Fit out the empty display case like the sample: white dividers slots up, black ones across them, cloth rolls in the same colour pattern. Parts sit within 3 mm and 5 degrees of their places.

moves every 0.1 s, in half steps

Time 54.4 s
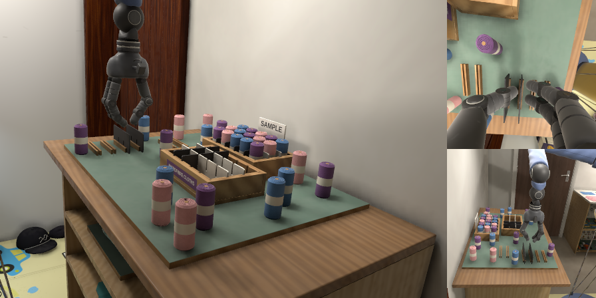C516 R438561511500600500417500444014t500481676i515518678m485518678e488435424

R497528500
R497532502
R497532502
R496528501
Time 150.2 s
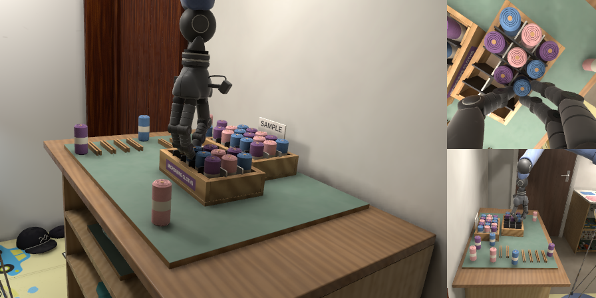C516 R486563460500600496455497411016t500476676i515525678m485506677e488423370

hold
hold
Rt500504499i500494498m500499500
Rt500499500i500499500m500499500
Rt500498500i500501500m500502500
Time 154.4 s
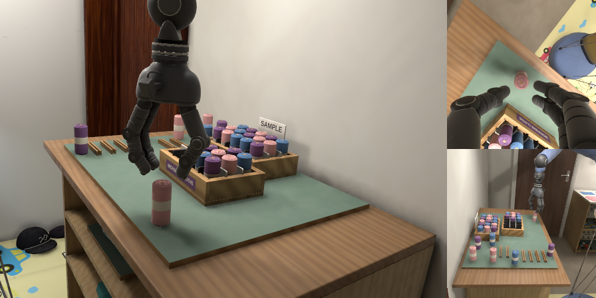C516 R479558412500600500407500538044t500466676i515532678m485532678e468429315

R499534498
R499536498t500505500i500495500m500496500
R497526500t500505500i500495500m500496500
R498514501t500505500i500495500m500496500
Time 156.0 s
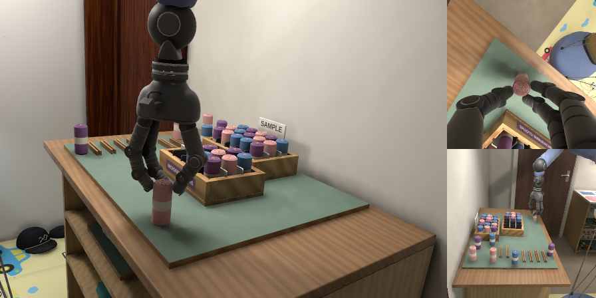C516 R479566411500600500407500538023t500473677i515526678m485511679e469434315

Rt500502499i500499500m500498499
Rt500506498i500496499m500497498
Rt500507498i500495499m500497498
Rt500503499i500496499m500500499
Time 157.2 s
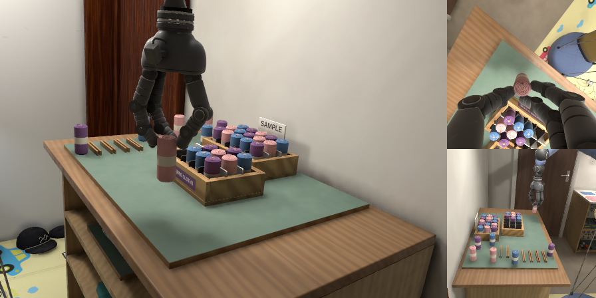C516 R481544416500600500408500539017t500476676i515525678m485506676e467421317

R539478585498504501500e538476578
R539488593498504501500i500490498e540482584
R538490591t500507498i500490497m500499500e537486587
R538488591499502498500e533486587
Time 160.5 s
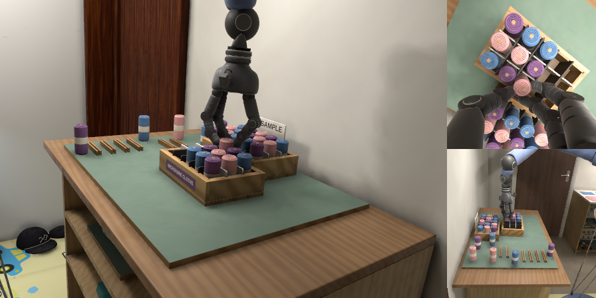C516 R508561472498600497410499544015t500477676i515525678m485505677e490428378

R497518502
R497514502
R498510501
R498506501
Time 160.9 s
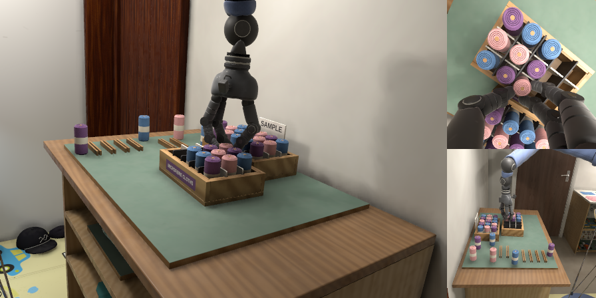C516 R508563472498600497410500544015t500477676i515525678m485505677e490430379

hold
R497504502
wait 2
R498498501
R497496502
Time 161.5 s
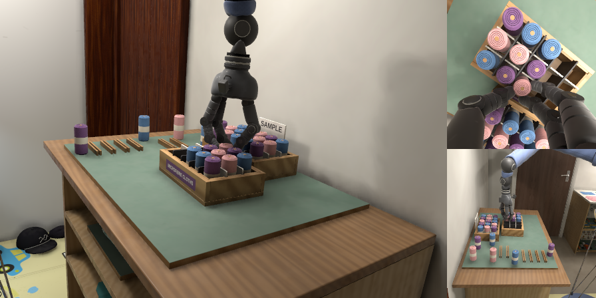C516 R508563472498600497410500544015t500477676i515525678m485505677e490430379

hold
hold
R497502502t500508498i500488496
R497506502
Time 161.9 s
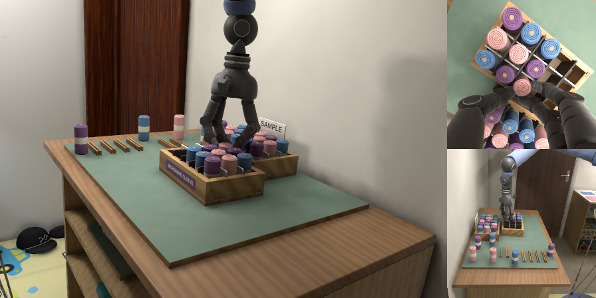C516 R508563472498600497410500544015t500477676i515525678m485505677e490430379

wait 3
Rt500504499i500494498
Rt500499500i500499500
Rt500498500i500501500m500502500
Rt500497500i500502500m500503500
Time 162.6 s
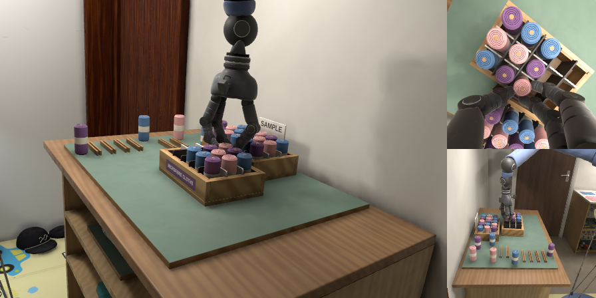C516 R508563472498600497410500544017t500476676i515526678m485505677e491431379

Rt500496500i500504500m500505500
Rt500492500i500508500m500513501
Rt500488500i500512500m500523501
Rt500492500m500522501
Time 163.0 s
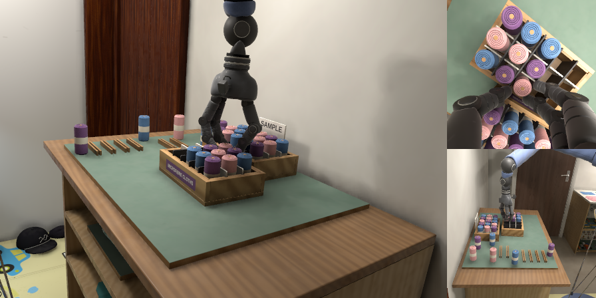C516 R508564472498600497410500544035t500468676i515534678m485517677e491431379

Rt500498500i500503499m500518500
Ri500499500m500508500
Ri500497500m500502500
Ri500496500
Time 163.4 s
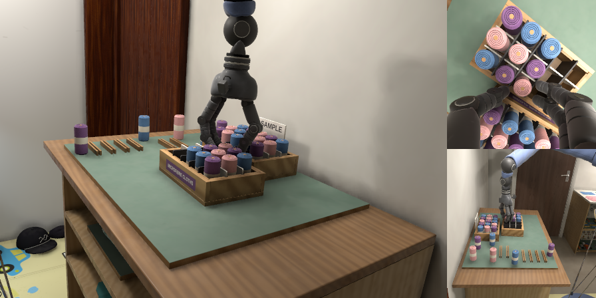C516 R508564472498600497410500544047t500465676i515536678m485533678e491431379

Ri500496500
hold
hold
R498482501
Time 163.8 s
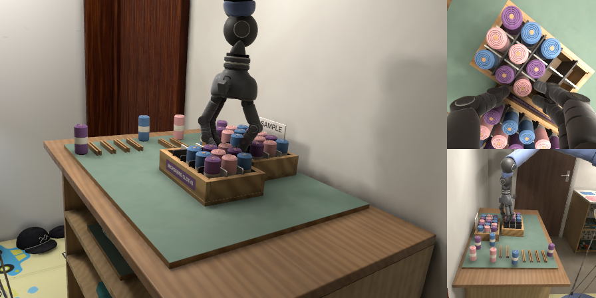C516 R508563472498600497410499544045t500465676i515533678m485532678e491431379

R496462505
R490450527500494500500e494464519
R485452552500490500500e494462543
R481468577499486498500
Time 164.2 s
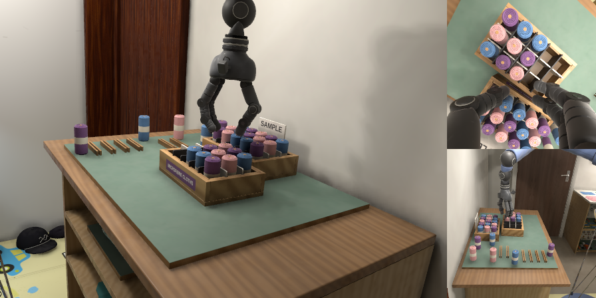C516 R506553480498600497408500539045t500465676i515533678m485532678e489424383

R475488589500484500500
R473498597502482499500
R473504597503480498500e496500584
R474506597503480498500e493500583
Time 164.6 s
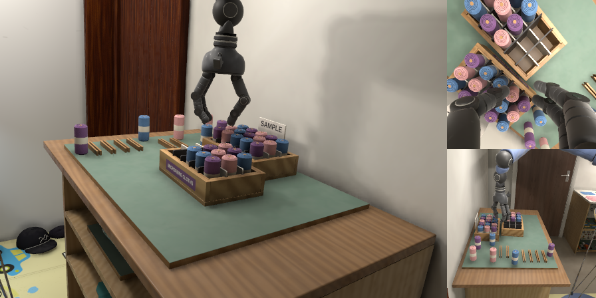C516 R501553502499600498403500525045t500465676i515533678m485532678e489424402

R474504595503480500500e492506582
R474506592503482500500e489508581
R475510589502486499500e487506578
R478514579502492499500
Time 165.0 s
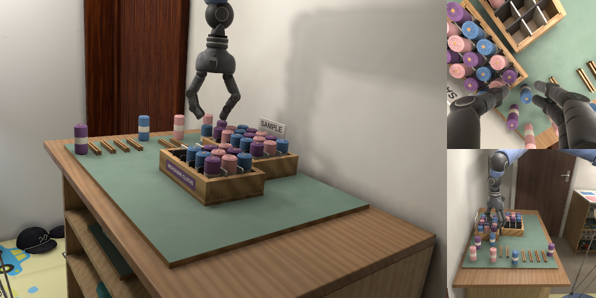C516 R495554522499600499401499513045t500465676i515533678m485532678e487425421

R481518567502496499500
R488522538
R493524515
R497514502
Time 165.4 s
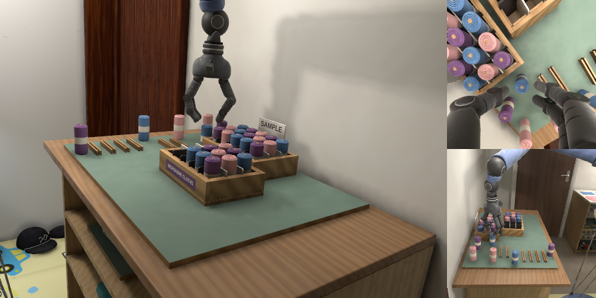C516 R493559529500600499401500512045t500465676i515533678m485532678e485429430

hold
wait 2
R498502501
hold
hold
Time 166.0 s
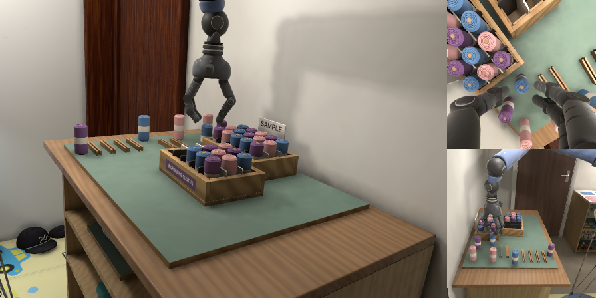C516 R494559529500600499401500512045t500465676i515533678m485532678e485430430

hold
hold
R499516498t500504500i500496500m500497500
R500530497502500499500i500495500m500496500
R499532498t500504500i500495500m500496500
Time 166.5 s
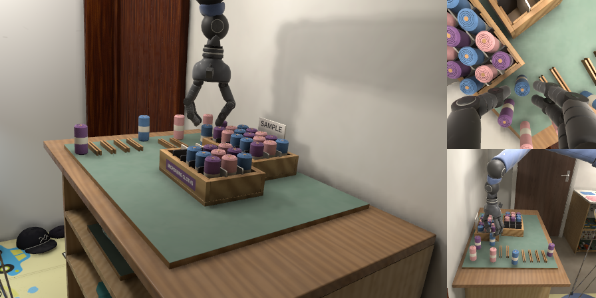C516 R494562529500600500401500512039t500468676i515530678m485530678e486432430

R498526501t500504500i500495500m500496500
R497514502t500504500i500495500m500496500
R497506502t500504500i500495500m500496500
Rt500504500i500495500m500496500
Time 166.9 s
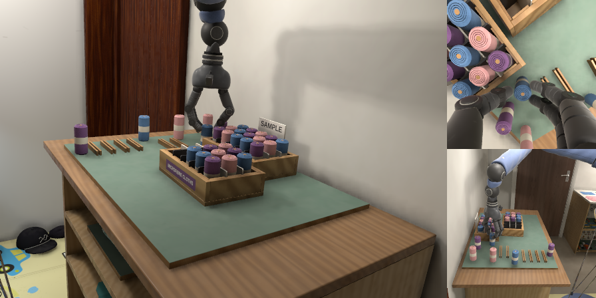C516 R494566529500600500401500512030t500473676i515524678m485526678e486434430

Rt500504500i500495500m500496500
Rt500499500i500501500m500496500
Ri500501500m500496500
Rt500503499i500497499m500499500
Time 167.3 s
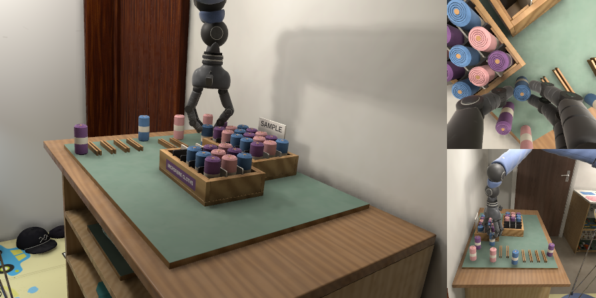C516 R494566529500600500401500512028t500473677i515524678m485522678e486434430

R498498501t500508498i500494498m500498499
R498478501
R498454501500498500500m500497498e493462497
R497430500500494500500t500507498i500494498m500496498
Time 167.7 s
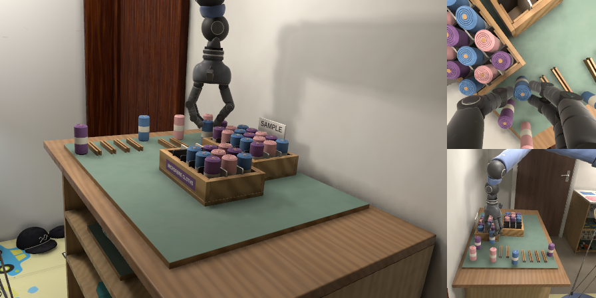C516 R494560529500600500401500512025t500475676i515523678m485523678e486430429

R496414501500490500500
R498406497498486501500m500496499
R498412487498484501500t500508498i500493498m500495499
R496438456498482501500t500509497i500492498m500494499e493444456
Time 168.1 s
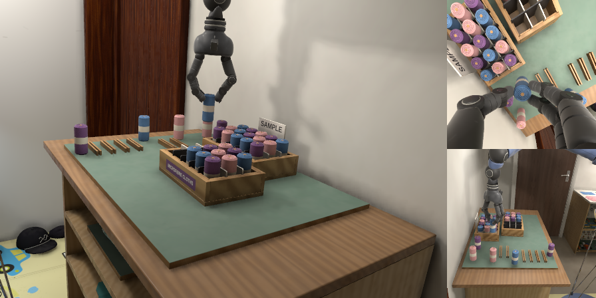C516 R494540527500600500400500502024t500475676i515522678m485522677e483417424

R496466419498480501500e501456426
R497484399500480500500e507470409
R495496393498480501500m500494498e508480404
R495500396498480501500e504484406
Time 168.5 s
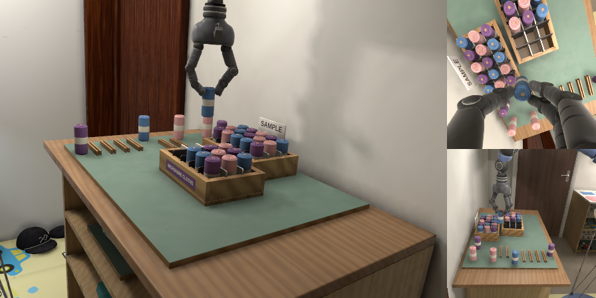C516 R493535507500600500401500486024t500476676i515522678m485522678e484409405

R495502396498480501500e499482405
R495500396498482501500e496484405
R495500400498484501500e494490406
R495510410498488501500e494498419
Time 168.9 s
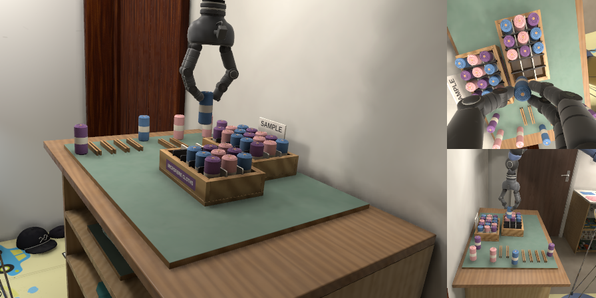C516 R493535483500600500404500472024t500476676i515522678m485522678e484406383

R496518432498494501500e496504439
R496526463498498501500e501510470
R497530490
R498520501
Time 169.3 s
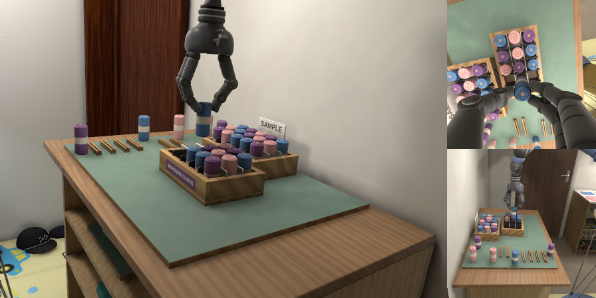C516 R493540473499600500405499469024t500476676i515522678m485522678e484409375

hold
hold
hold
hold
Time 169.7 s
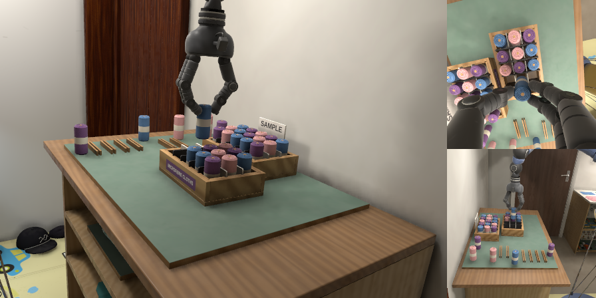C516 R493541473499600499405499470024t500476676i515522678m485522678e484409375

hold
R498500504
hold
hold
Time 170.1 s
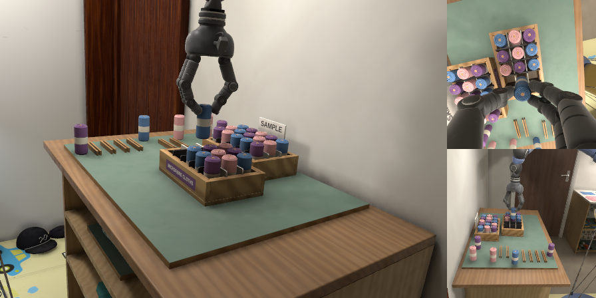C516 R493541473499600499405499470024t500476676i515522678m485522678e484409375

hold
R497510502501492502500
R496522505503486500500
R498530504502490499500
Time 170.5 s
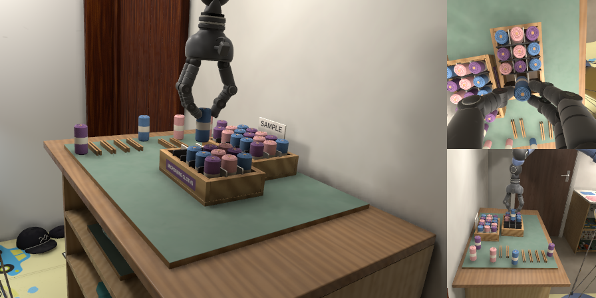C516 R493544474499600500407499464024t500476676i515522678m485522678e485411375

R497536502
R497544502
R497550500
R497548500e508522504
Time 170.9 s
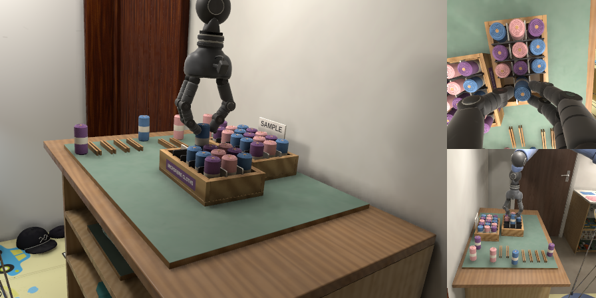C516 R493554474499600500407499463024t500476676i515522678m485522678e487417377

R498544501
R497536502
R497528502
R498518501
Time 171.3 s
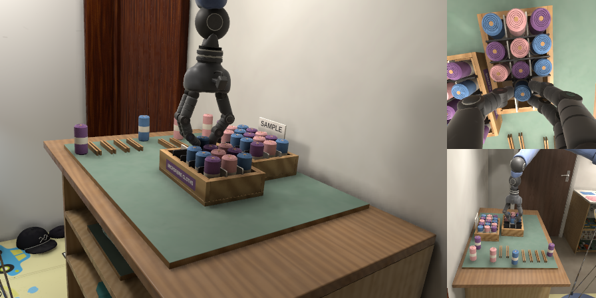C516 R493561474499600500407499463024t500476676i515522678m485522678e488422379

R497514500
R496510501
R497506502
R498504501
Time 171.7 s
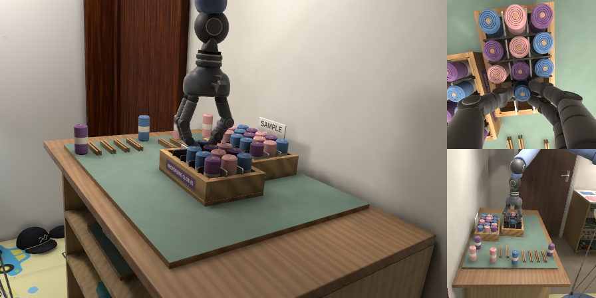C516 R493563474499600501407499463024t500476676i515522678m485522678e489423379

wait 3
Rt500504499i500496499m500497499
Rt500499500i500499500m500499500
Rt500498500i500502500m500501500
Rt500498500i500503500m500503500
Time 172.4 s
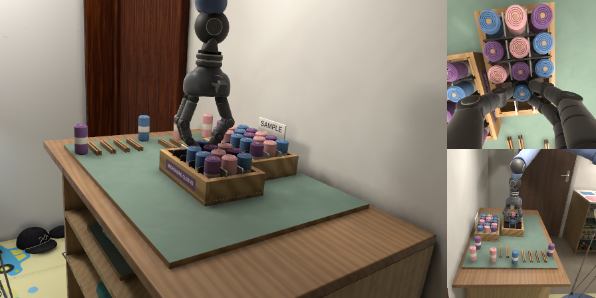C516 R493563474499600501407499463027t500474676i515524678m485523678e489423379

Rt500497500i500504500m500505500
Rt500493500i500509500m500509500
hold
Ri500505500
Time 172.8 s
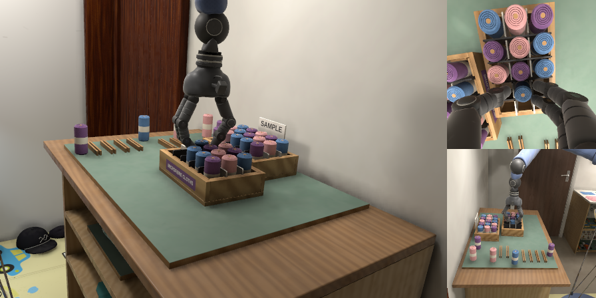C516 R493563474499600500407499463042t500467676i515532678m485531678e489423379

Rt500498500
hold
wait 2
R497478502
R496456505
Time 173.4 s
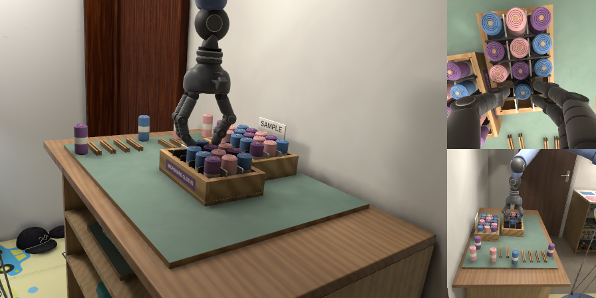C516 R493560474499600501407500463044t500466676i515532678m485532678e489422379

R490444527
R482446554e492462540
R477468582e497474571
R473494600498498501500e502498592
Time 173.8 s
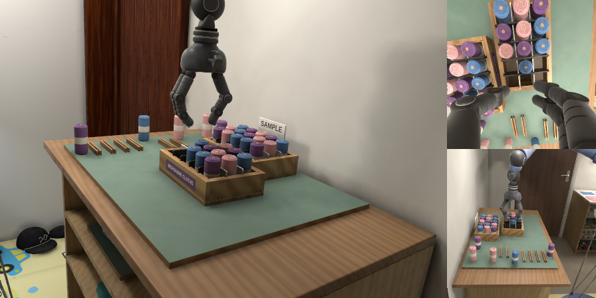C516 R489551487499600500407499463044t500466676i515532678m485532678e487415387

R468506606e501508598
R469506605e495506597
R468504604
R468502604500500497500
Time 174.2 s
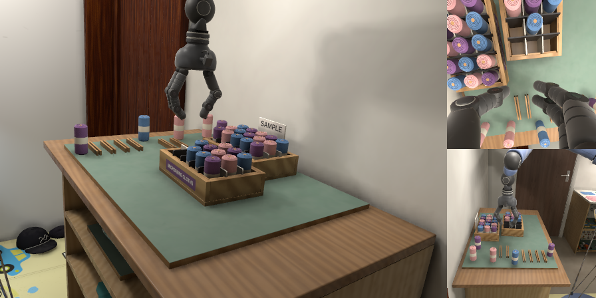C516 R482552511498600500407498462044t500466676i515532678m485532678e486418410

R468504604
R467506605502498499500
R468506606e475510599
R469504605
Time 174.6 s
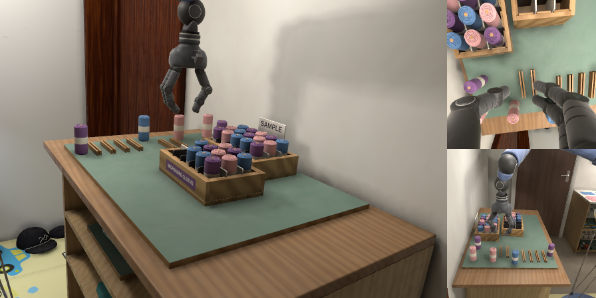C516 R475553535499600500408499461044t500466676i515532678m485532678e482421433

R469504605
R470506602
R472510591
R476516576500500497500
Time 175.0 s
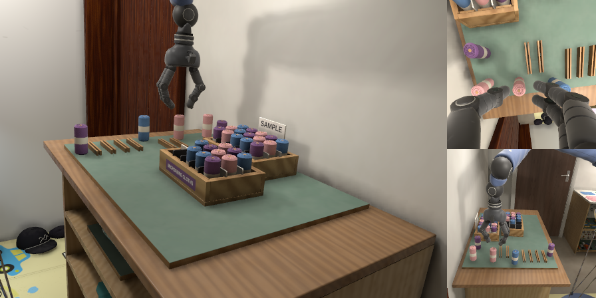C516 R469554556499600500408499461044t500466676i515532678m485532678e475425453

R485524545
R493528515e492512520
R498518501
hold
